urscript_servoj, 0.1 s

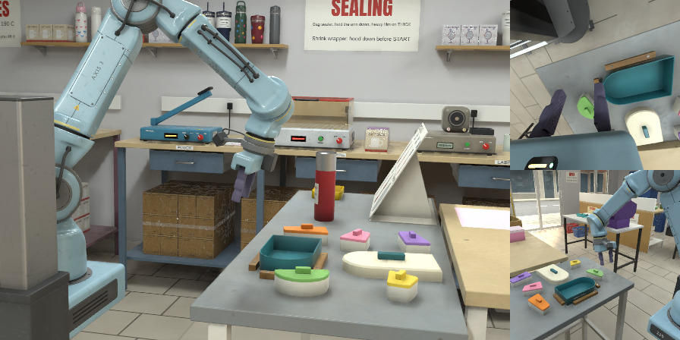R joints 44 22 -31 113 -3 75 -12, 220 -360 174, 1 26 -97, 100 -8 -1, 45. Torso joints 522. Camera -1033 -682 410, 96 23 -15, 24 -97 2
servoj([0.7763, 0.3912, -0.5417, 1.9686, -0.0581, 1.3070, -0.2016])
rq_move(96)
set_torso([0.522])

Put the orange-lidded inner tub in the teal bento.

servoj([0.7564, 0.4637, -0.5409, 1.8971, 0.0301, 1.3405, -0.0794])
